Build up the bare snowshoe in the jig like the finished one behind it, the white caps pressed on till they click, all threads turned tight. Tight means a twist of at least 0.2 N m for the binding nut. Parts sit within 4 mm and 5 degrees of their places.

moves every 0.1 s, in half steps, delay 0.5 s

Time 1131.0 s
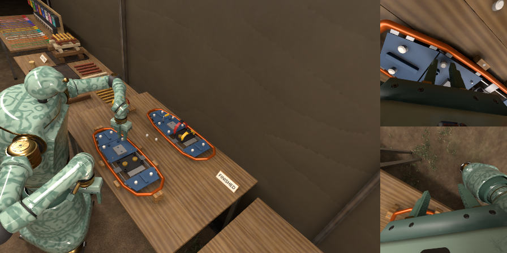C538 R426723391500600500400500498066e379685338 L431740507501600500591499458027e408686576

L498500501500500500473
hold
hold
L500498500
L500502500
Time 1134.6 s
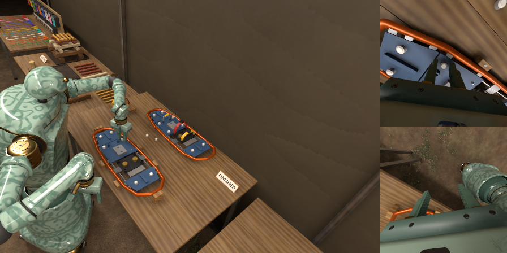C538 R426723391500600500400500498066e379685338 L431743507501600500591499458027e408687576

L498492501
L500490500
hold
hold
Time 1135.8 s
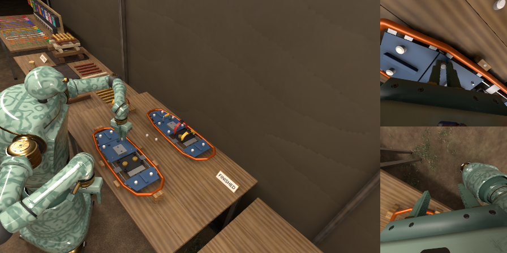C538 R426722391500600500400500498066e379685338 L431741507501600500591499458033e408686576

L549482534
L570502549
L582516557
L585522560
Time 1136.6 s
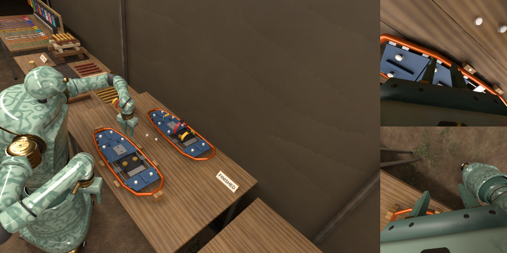C538 R426723391500600500400500498066e379685338 L443738515500600500591500458033e406686578

L515504511
hold
hold
hold
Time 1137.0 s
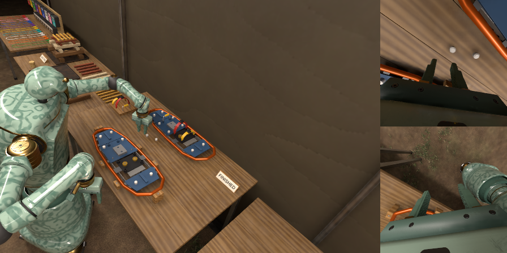C538 R426723391500600500400500498066e379685338 L460743527500600500591500458033e407691576

L502514499
L503530501
L500534500
L498530501
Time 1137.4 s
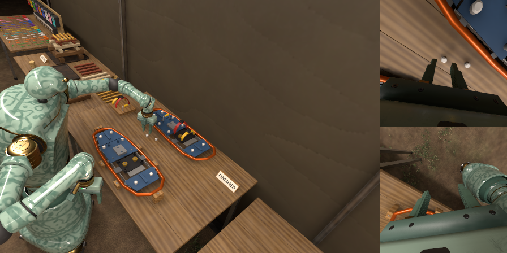C538 R426723391500600500400500498066e379685338 L464743530500600500591500458033e407692576

L500518500
L500508500
hold
hold
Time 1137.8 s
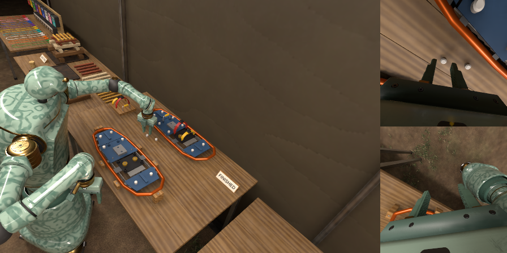C538 R426723391500600500400500498066e379685338 L464748530501600500591500458033e408695576

L498498501500500500467
hold
hold
hold
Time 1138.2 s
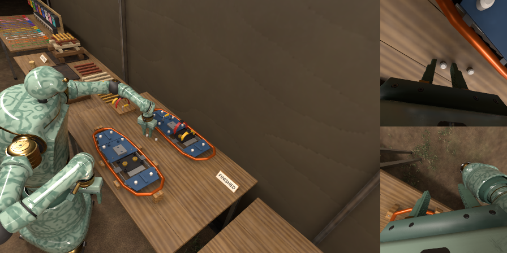C538 R426723391500600500400500498066e379685338 L464751530501600500591499458033e407696575

L499496498
L498480496
L494464490
L485456469
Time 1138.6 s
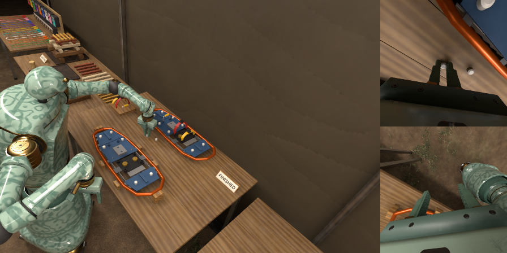C538 R426723391500600500400500498066e379685338 L464751530501600500591500458014e407696575

L477456444
L470460426
L465462415
L464470411
L463476409
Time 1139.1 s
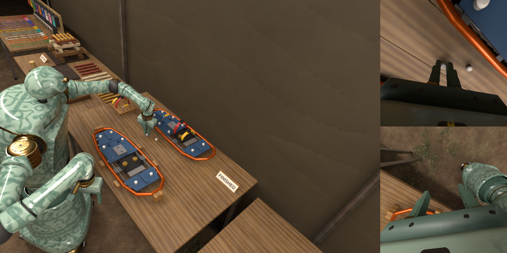C538 R426723391500600500400500498066e379685338 L463746528501600500591499458014e408692575

L462484407
L462490407
L471504428
L481514454
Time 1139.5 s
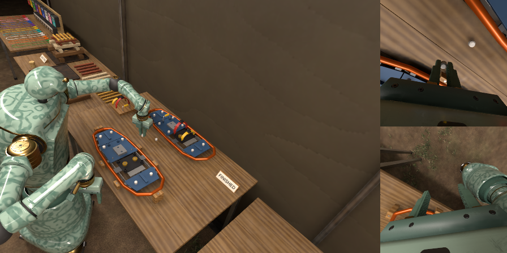C538 R426723391500600500400500498066e379685338 L457738512501600501591499458014e412686568

L489514479
L495506493
hold
hold
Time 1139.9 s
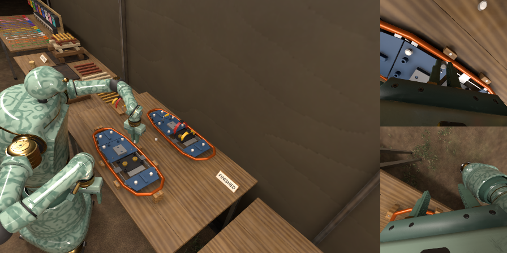C538 R426723391500600500400500498066e379685338 L450735493501600501591500458014e417683556

hold
L499508498
L497516497
L497518497
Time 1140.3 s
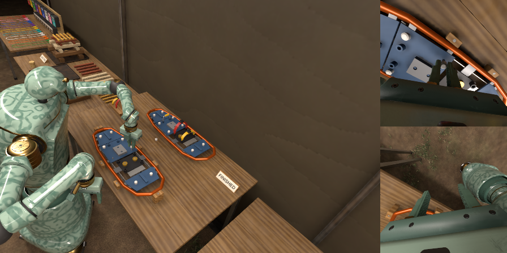C538 R426723391500600500400500498066e379685338 L448738489500600500591500458014e417684555

L497516499
hold
L500504500498500501500
hold
hold
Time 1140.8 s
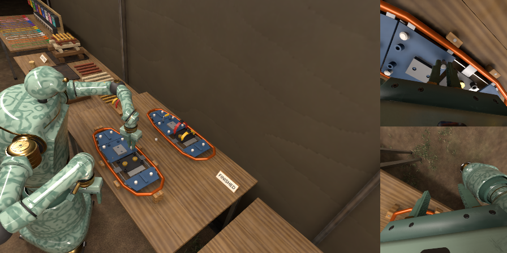C538 R426723391500600500400500498066e379685338 L447740488500600500591500458014e418686554

L498498501500500500512
hold
hold
hold
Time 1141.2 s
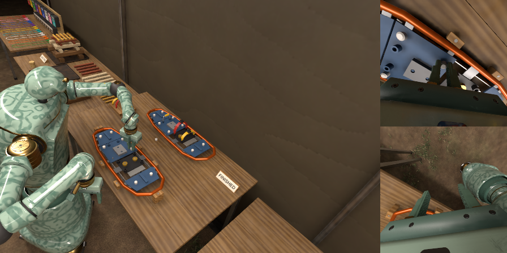C538 R426723391500600500400500498066e379685338 L448742488500600500591500458014e417687555

L500498500
L499488498
L497478499
L498482501
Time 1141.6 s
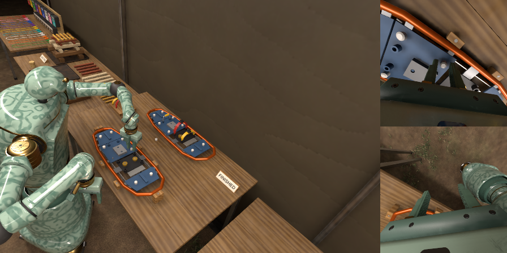C538 R426723391500600500400500498066e379685338 L448742488500600500591500458026e417687555

hold
hold
hold
L497498499500500500473
hold
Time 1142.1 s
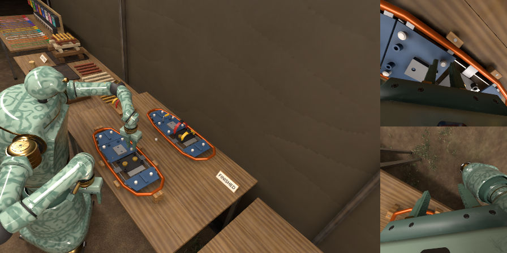C538 R426723391500600500400500498066e379685338 L447739488500600500591500458026e417685555

hold
L500500500
hold
L500506500
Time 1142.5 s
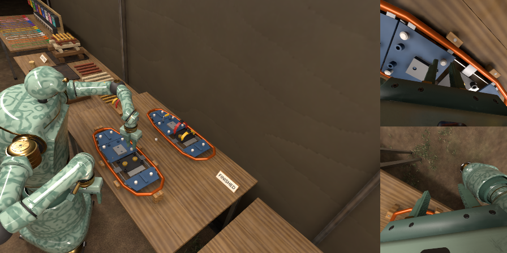C538 R426723391500600500400500498066e379685338 L448739488500600500591500458026e417685555

L498512501
L498516501
L500516500
L500522500
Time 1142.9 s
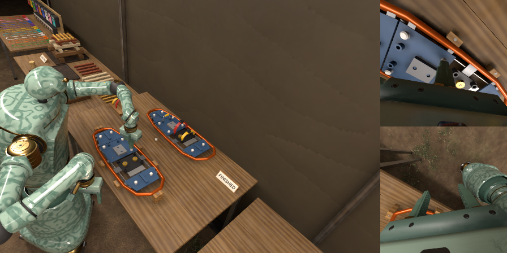C538 R426723391500600500400500498066e379685338 L448739488500600500591500458000e417685554

L498528501
L498528501
L498526501
L498510501
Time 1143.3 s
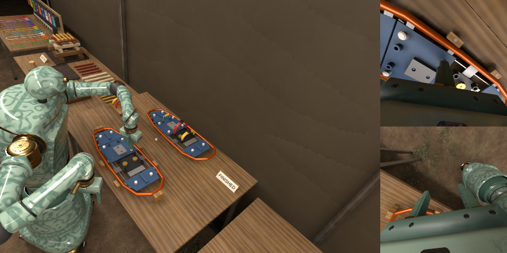C538 R425722391500600500400500498066e379685338 L448740488500600499591499458000e417686554

L498492501
L498490501
L498490501
hold
L500498500
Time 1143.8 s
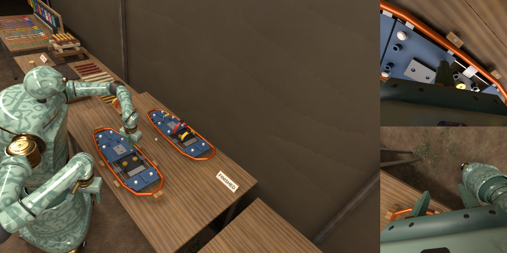C538 R425723391500600500400500498066e379685338 L448741488501600499591499458000e418686554

L500500500500500500527
hold
hold
hold
